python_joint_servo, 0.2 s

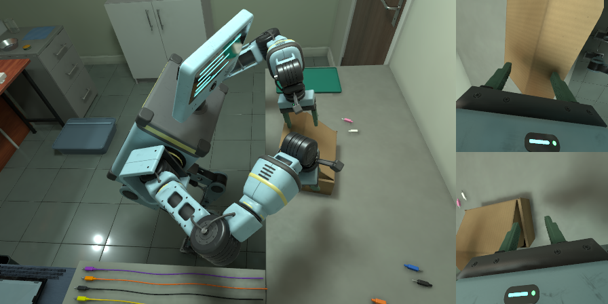R joints 146 44 -86 101 -82 83 61, 579 -175 161, 32 23 -92, -1 -97 -24, 51. L joints 152 17 -84 92 -81 97 -17, 526 27 200, 28 -2 -96, -96 7 -28, 80. Torso joints 247. Base. Camera 478 -726 927, -19 62 -76, 98 19 -9
right.servo_j([2.540, 0.770, -1.501, 1.760, -1.439, 1.440, 1.072])
right.gripper.move(0.051)
left.servo_j([2.647, 0.292, -1.463, 1.606, -1.410, 1.697, -0.303])
left.gripper.move(0.080)
torso.move(0.247)
base.move(0.000, 0.000, 0.000)

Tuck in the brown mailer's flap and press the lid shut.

right.servo_j([2.471, 0.620, -1.477, 1.480, -1.317, 1.460, 0.935])
right.gripper.move(0.091)
left.servo_j([2.646, 0.293, -1.464, 1.608, -1.413, 1.695, -0.303])
